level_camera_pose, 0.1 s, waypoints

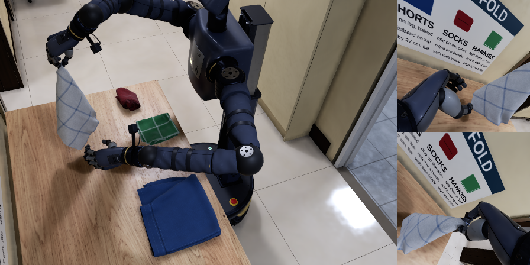R -409 839 1039, -19 95 25, -88 -5 -48, 0, tips 17 44 123, 23 52 126, 8 50 127, -13 47 122, -27 48 109. L -285 1035 856, -52 41 75, 82 0 57, 42, tips 15 -19 124, 21 -75 125, 4 -75 125, -12 -76 122, -28 -78 109. Base. Camera 2046, 5 74 67, 100 -6 0
R398710510481595525412495452000t500500500i500500500m500500500r500500500l500500500 L429759464448541575582500557042t500500500i500500500m500500500r500500500l500500500 B500500500

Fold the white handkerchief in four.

Rt502529484i495480491m497489494 L429759464448541575582501557041
